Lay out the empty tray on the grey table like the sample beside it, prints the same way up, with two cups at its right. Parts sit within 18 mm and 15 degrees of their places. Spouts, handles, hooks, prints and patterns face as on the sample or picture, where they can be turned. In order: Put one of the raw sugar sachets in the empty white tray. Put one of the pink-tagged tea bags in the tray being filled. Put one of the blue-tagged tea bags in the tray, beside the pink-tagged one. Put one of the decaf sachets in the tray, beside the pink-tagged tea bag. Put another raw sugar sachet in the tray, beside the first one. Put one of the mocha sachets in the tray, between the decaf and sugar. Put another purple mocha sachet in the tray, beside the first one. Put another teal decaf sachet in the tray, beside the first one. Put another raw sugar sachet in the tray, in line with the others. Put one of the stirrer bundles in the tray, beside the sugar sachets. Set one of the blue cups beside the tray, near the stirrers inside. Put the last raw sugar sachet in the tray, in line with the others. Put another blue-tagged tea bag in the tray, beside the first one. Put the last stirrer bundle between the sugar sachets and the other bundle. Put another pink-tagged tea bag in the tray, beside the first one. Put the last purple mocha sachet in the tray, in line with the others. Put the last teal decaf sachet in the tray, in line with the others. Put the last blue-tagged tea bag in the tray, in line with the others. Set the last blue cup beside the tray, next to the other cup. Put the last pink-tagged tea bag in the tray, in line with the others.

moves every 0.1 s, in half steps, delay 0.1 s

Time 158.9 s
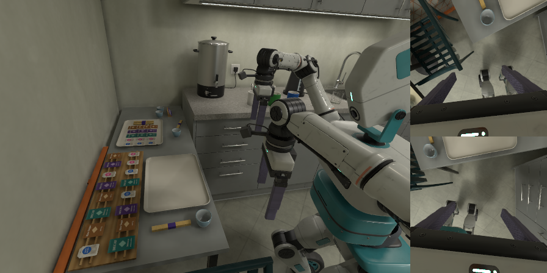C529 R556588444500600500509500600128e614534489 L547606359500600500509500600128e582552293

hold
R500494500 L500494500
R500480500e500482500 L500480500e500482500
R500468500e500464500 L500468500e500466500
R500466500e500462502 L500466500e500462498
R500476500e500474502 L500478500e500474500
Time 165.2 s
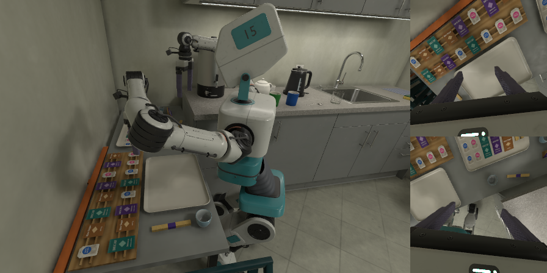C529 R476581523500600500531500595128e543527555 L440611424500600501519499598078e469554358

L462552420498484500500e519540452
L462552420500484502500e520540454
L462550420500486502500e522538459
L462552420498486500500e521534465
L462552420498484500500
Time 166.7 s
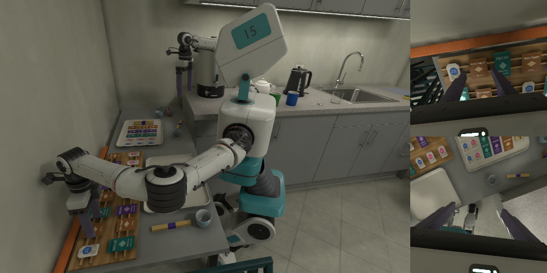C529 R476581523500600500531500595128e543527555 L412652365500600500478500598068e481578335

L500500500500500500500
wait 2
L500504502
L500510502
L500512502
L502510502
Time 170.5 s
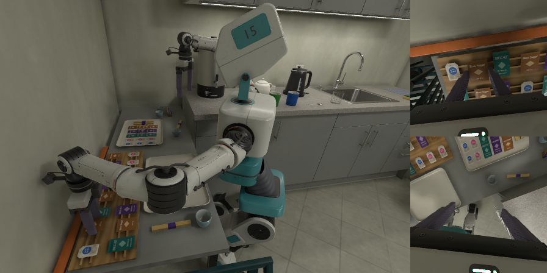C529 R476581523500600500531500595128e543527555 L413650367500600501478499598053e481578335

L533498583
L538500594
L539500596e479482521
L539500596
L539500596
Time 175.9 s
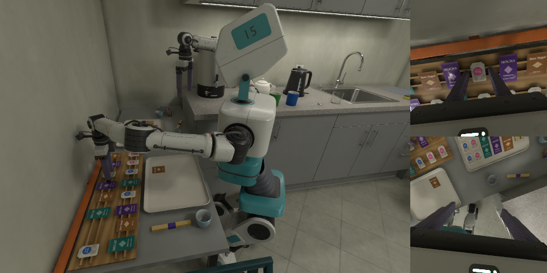C529 R476581523500600500531500595128e543527555 L395656438500600500478500598053e451578390

hold
hold
hold
L500502500
L500498500
L500480500500500500497
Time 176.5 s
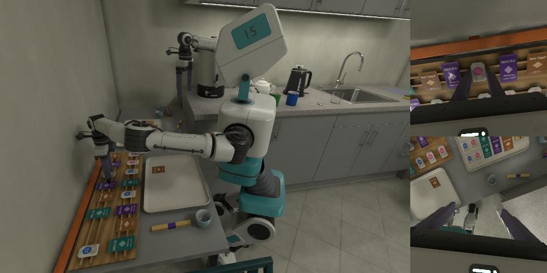C529 R476581523500600500531500595128e543527555 L395657438500600500478500598038e451578390

L500464500
L500472500
L500490500
hold
hold
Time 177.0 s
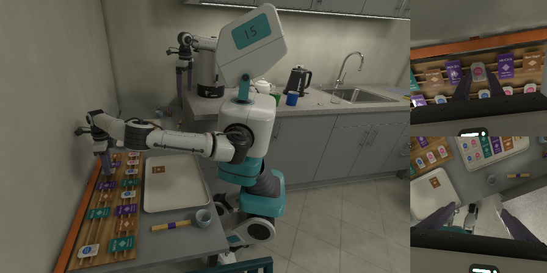C529 R476581523500600500531500595128e543527555 L395651438500600500478500598038e451575389

L515492494
L532488486
L558490476
L579496468e523476420
L590500464e529478417
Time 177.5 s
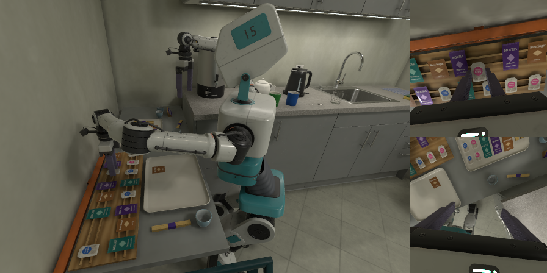C529 R476581523500600500531500595128e543527555 L405649434499600500478500598038e453573381

L594502462e533486420
L594502460e534492426
L594500460
L594500462
L594500460
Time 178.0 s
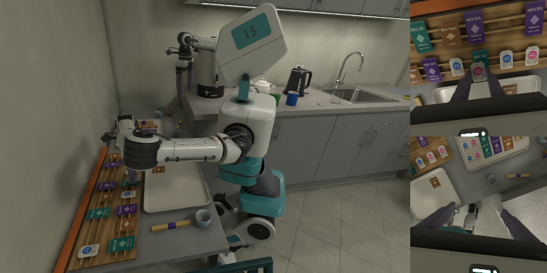C529 R476581523500600500531500595128e543527555 L430649424499600500478499598038e462569359

L596502461
L594504462e544508443
L588512464e541512453
L577524468e536518458
L549536480
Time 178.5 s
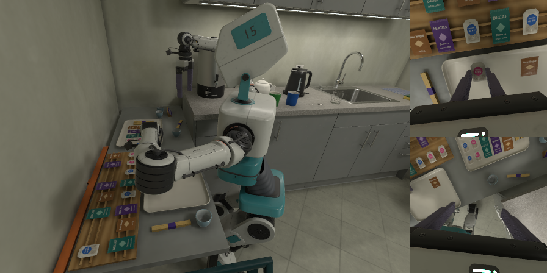C529 R476581523500600500531500595128e543527555 L455651413499600500478499598038e474572343

L519538493
L505532497
L500520498500500500504
hold
L500502500
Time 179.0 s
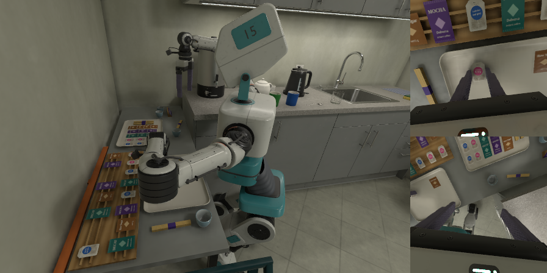C529 R476581523500600500531500595128e543527555 L459659411499600500478500598038e476576340

hold
hold
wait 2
L500482500
L497462495
L481456473
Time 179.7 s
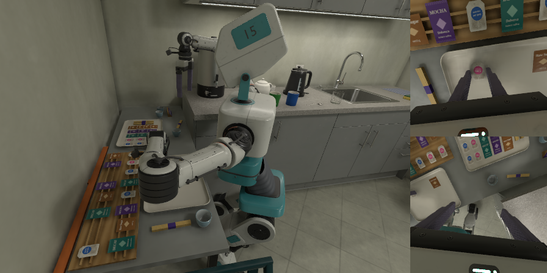C529 R476581523500600500531500595128e543527555 L459656411500600500478500598042e476575340

L465460447
L453476429
L448492420
L445500418
L445502418
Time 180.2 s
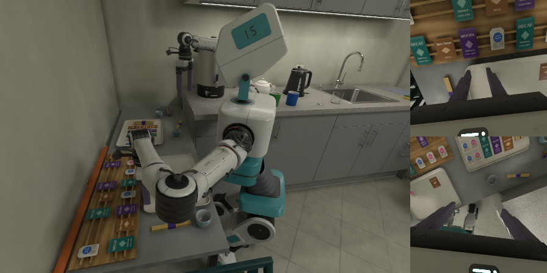C529 R476581523500600500531500595128e543527555 L448649394500600501478499598042e487579331

L445500416498500500500
L445500418498500500511
L445500418
L445500418
L445500418
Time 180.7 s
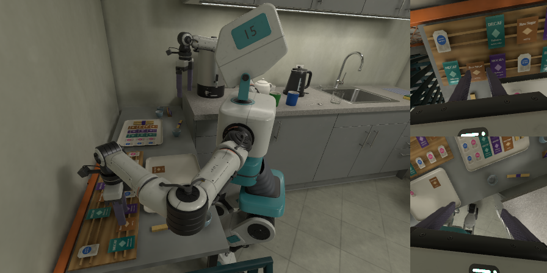C529 R476581523500600500531500595128e543527555 L433649371501600501478499598042e493583327

L445502418
L446500420e489488509
L449500426e485484510
L461508446
L476516466
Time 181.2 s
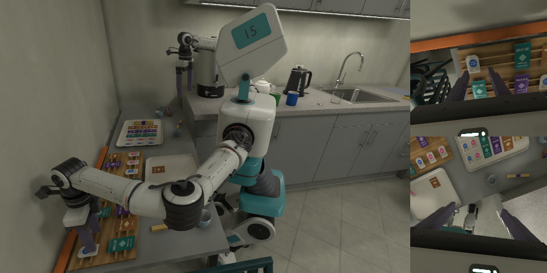C529 R476581523500600500531500595128e543527555 L418650350501600501478499598053e491582329

L488510484
L497502495
hold
hold
L500512502
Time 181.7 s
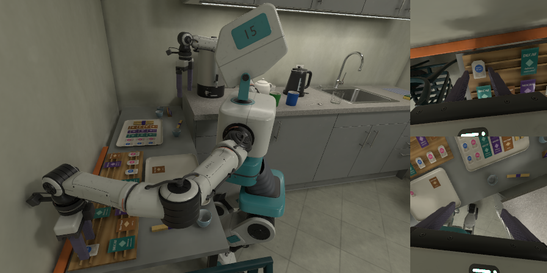C529 R476581523500600500531500595128e543527555 L416652347500600500478500598053e489581329

L499522504
L499524504
L500518502
L500512500
L500504500
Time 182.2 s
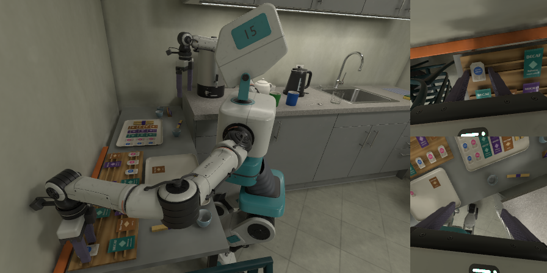C529 R476581523500600500531500595128e543527555 L416656348500600500478500598053e489582330

hold
L500502500500500500483
hold
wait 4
L500498500
L500480500500500500497
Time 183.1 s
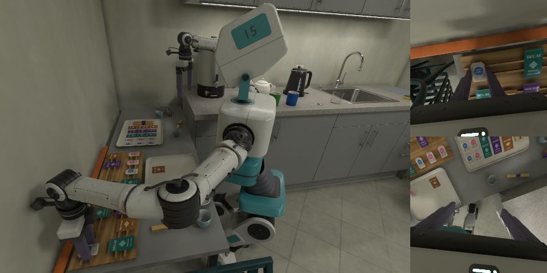C529 R476581523500600500531500595128e543527555 L416656348500600500479500598038e489582330

L500464500
L500472500
hold
hold
L500500500
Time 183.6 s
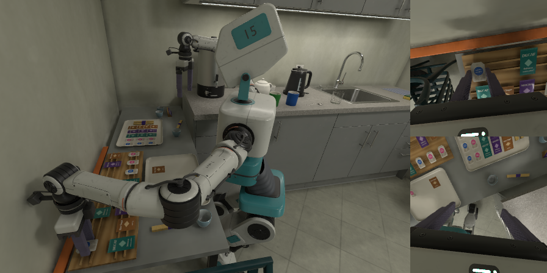C529 R476581523500600500531500595128e543527555 L416651348500600500478500598038e489581329

L502498502
L511494512
L523488525
L540490546
L556498562
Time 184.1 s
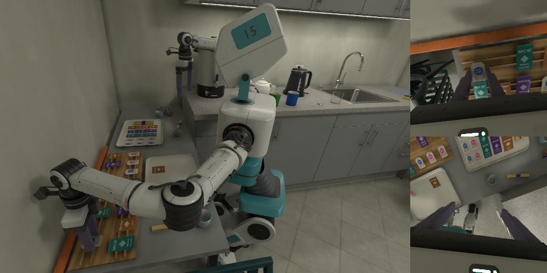C529 R476581523500600500531500595128e543527555 L420650352500600500479500598038e491582329

L563500571
L566500576
L568500576
L567502574
L566502576
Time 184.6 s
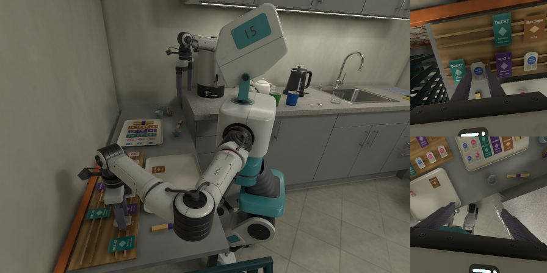C529 R476581523500600500531500595128e543527555 L438649371499600499479501598038e497585325

L568500576
L568500576
L566502576
L561514571e476480515
L554526562
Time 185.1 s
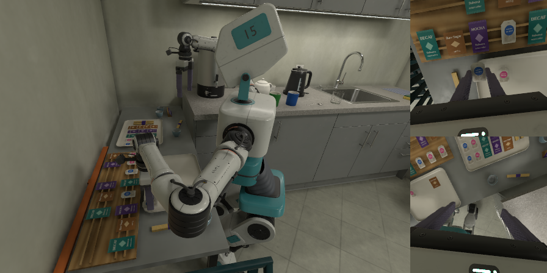C529 R476581523500600500531500595128e543527555 L456650392499600499479501598038e494584327

L533534537
L514538514
L503530505
L500520502502500500504
hold
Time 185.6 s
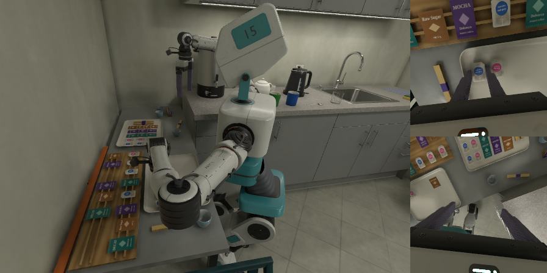C529 R476581523500600500531500595128e543527555 L462658399500600500478500598038e489582329

L500502498
hold
L500500500
hold
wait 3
L500478498
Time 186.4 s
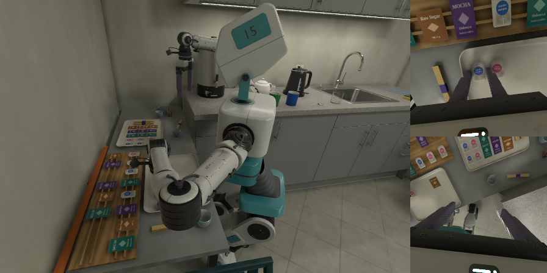C529 R476581523500600500531500595128e543527555 L462659399500600500478500598042e490582329

L497458492
L481456463
L465464433500500500519
L457480413
L452494405
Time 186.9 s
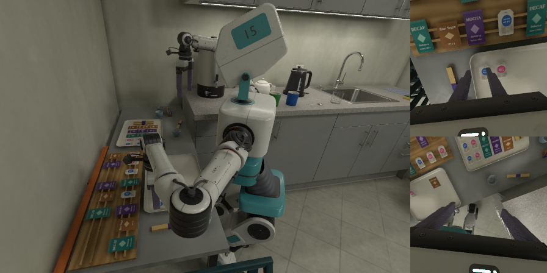C529 R476581523500600500531500595128e543527555 L458650391499600501479499598042e496585326

L451500402
L453502403
L453502403e521516497
L454502409e508512499
L465508431e502506500
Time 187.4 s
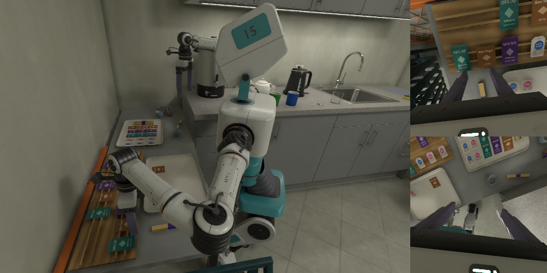C529 R476581523500600500531500595128e543527555 L445649364500600501479499598061e507591322

L478516455
L489512478
hold
hold
hold
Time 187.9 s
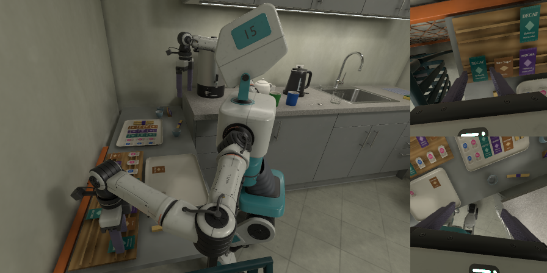C529 R476581523500600500531500595128e543527555 L440652354500600501479499598061e508592322

hold
L498512502
L497524504
L498526502498498498500
L500518500
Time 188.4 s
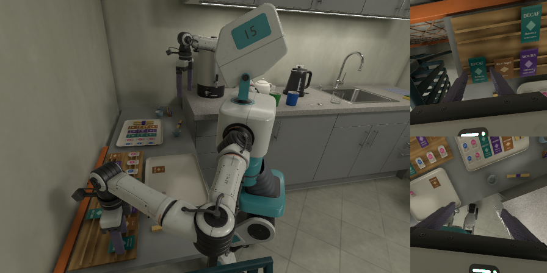C529 R476581523500600500531500595128e543527555 L439654354500600500478500598061e507592322

L500508500
hold
hold
L500502500500500500483
hold
hold
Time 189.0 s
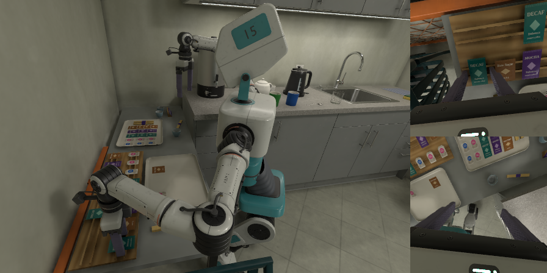C529 R476581523500600500531500595128e543527555 L439656354500600500478500597061e507591322

hold
hold
hold
L502498500500500500497
L502480500
L500462500
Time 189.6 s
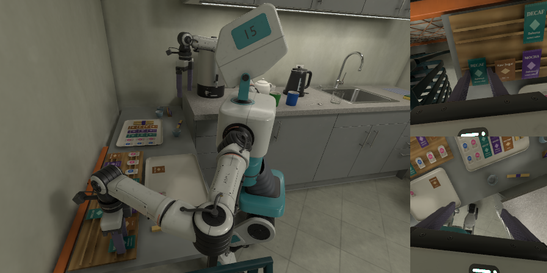C529 R476581523500600500531500595128e543527555 L440656354500600500478500597046e507591322

L498472500
L498490500
hold
hold
L506494517
L511490538
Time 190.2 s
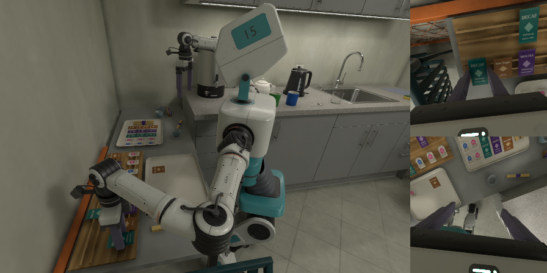C529 R476581523500600500531500595128e543527555 L439651354500600500478500597046e507591322

L517492565
L522496588
L525500600
L526500603
L528500603
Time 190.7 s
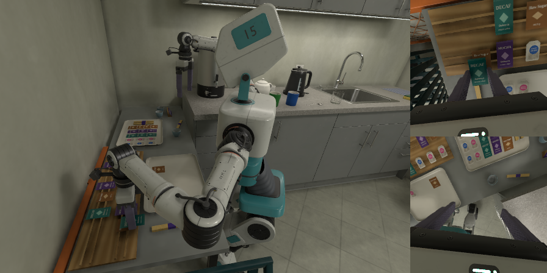C529 R476581523500600500531500595128e543527555 L445650373500600499478501597046e501587324

L529500601e443462531
L526500603e436454538
L526500603e433454545
L528500603e430458557
L526500603e428460569
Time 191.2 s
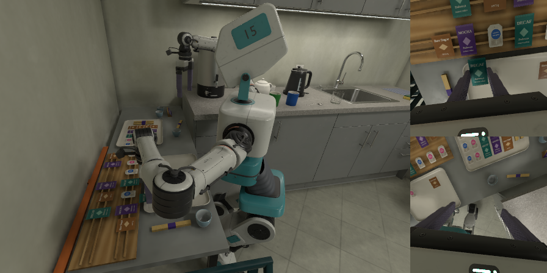C529 R476581523500600500531500595128e543527555 L452650401500600499478501597046e483576334

L525510598e434464572
L522520588
L514534556
L504540527
L499534508
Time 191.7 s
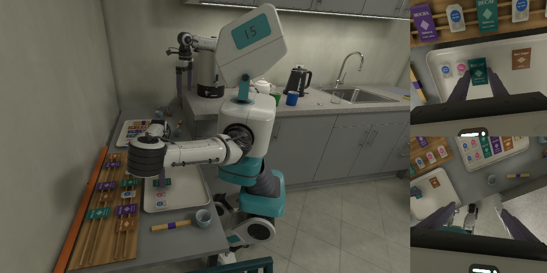C529 R476581523500600500531500595128e543527555 L459654425500600499478501597046e466569353

L498520502502502500504
L500508500
hold
hold
L498500500
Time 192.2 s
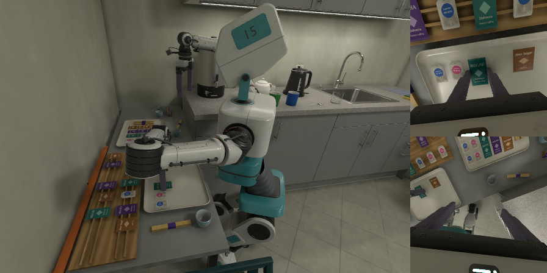C529 R476581523500600500531500595128e543527555 L459659426500600500478500598050e465571354

hold
hold
hold
hold
L500480500
L494462497
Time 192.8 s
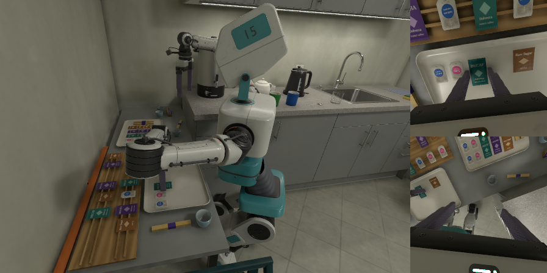C529 R476581523500600500531500595128e543527555 L459659426500600500478500598050e465571354

L467456487
L437462473
L416478466e512496484
L408492463500500500513
L404498461
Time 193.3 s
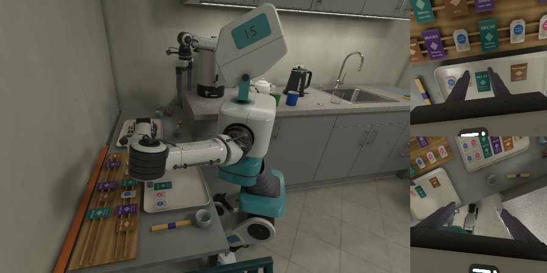C529 R476581523500600500531500595128e543527555 L444649420500600501478500598050e468569350

L404502461
L404502463
L404500463
L406500463
L414502464e482500526
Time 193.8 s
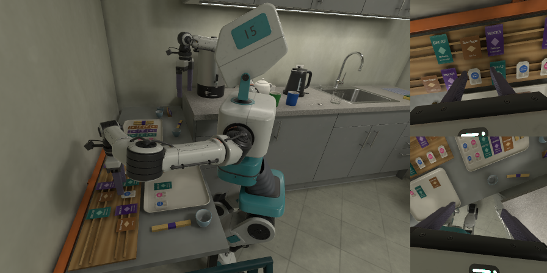C529 R476581523500600500531500595128e543527555 L418649410501600501478500598063e466572352

L435510473
L460514484
L481512493
hold
hold
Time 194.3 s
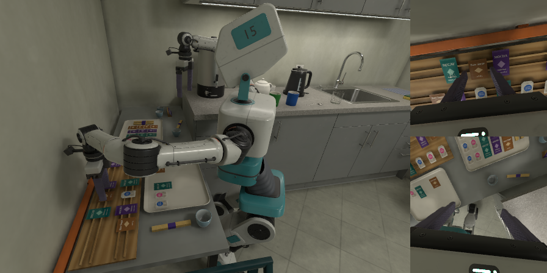C529 R476581523500600500531500595128e543527555 L405652404501600500478500598063e462573357

hold
L500512502
L500524502
L500524500
L500516500
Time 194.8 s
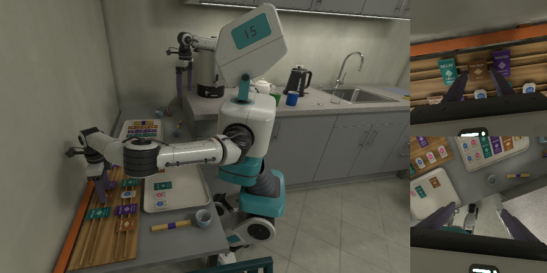C529 R476581523500600500531500595128e543527555 L405655405500600500478500598063e462574357

L500508500
hold
L500502500500500502488
hold
L500502500500500500500
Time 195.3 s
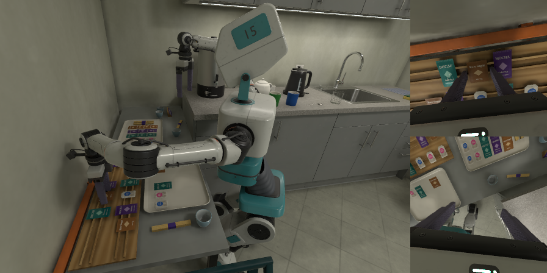C529 R476581523500600500531500595128e543527555 L405656405499600500478500598063e462575357

hold
hold
hold
L500498500
L500480500500500500497
L500462500
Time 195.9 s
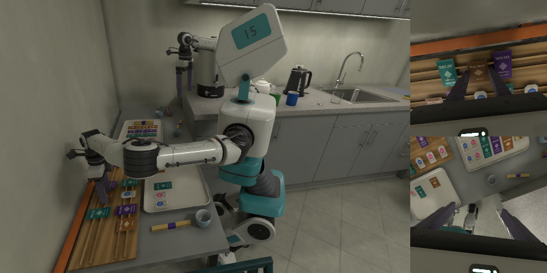C529 R476581523500600500531500595128e543527555 L405656405500600500478500598053e462575357

L500470500
hold
hold
hold
L514494514
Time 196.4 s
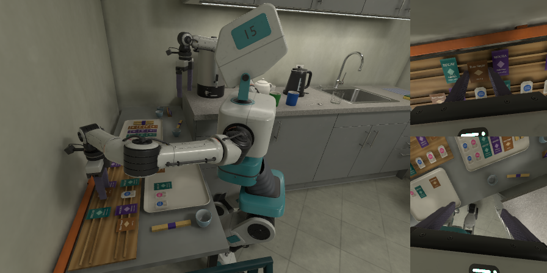C529 R476581523500600500531500595128e543527555 L405651405500600500478500598053e463573357

L528488528
L548490547
L566498564e499484508
L575500575
L577500575
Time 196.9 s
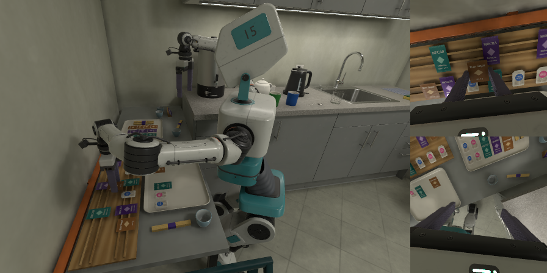C529 R476581523500600500531500595128e543527555 L415649414499600500478500598053e463570357

L577500575
L577500575
L577500575e484482542
L576500577e483480550
L577500575e482484556
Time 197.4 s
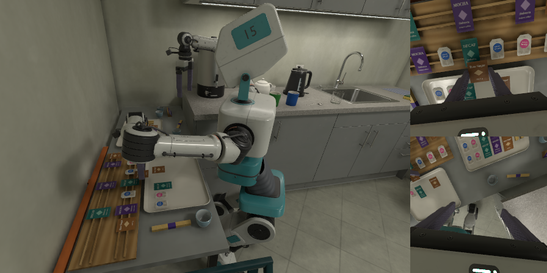C529 R476581523500600500531500595128e543527555 L437649435499600499478500598053e460566366

L577502575e484484560
L573508573
L568516566
L546530545
L521540521
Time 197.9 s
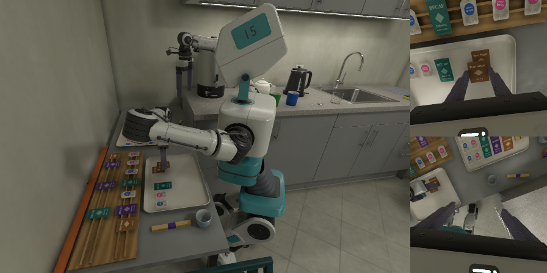C529 R476581523500600500531500595128e543527555 L457651455499600499478500598053e455563383

L505534507
L502520502500500498504
L500508500
hold
hold
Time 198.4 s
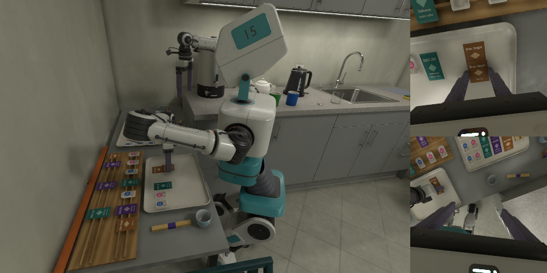C529 R476581523500600500531500595128e543527555 L460658458500600499478501598057e453566388

L500500500
hold
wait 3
L498482500
L492462501
L462458501
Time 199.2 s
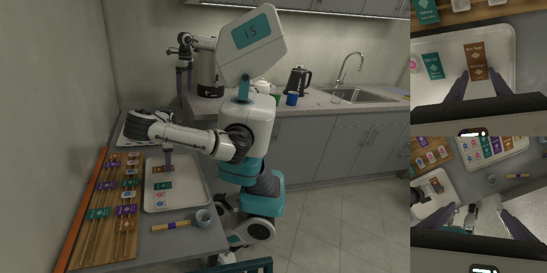C529 R476581523500600500531500595128e543527555 L460656458500600499479501598057e454566387

L429464500
L411480500e500500498
L403494499e497506506
L399500500
L397502500500500502504
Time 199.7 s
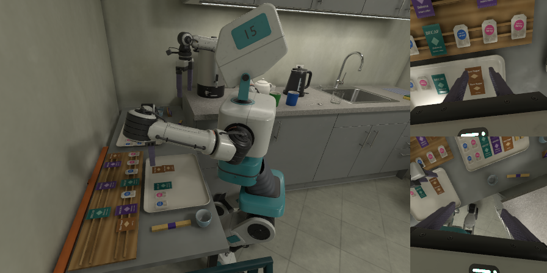C529 R476581523500600500531500595128e543527555 L438649458501600499478501598057e454565386

L397500500
L399500500
L399500500
L399500500
L405500501
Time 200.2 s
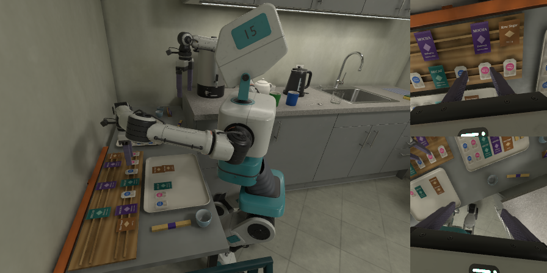C529 R476581523500600500531500595128e543527555 L410649458501600499478501598061e452572395

L413502502
L431508503
L453514502
L474512500
L490506501
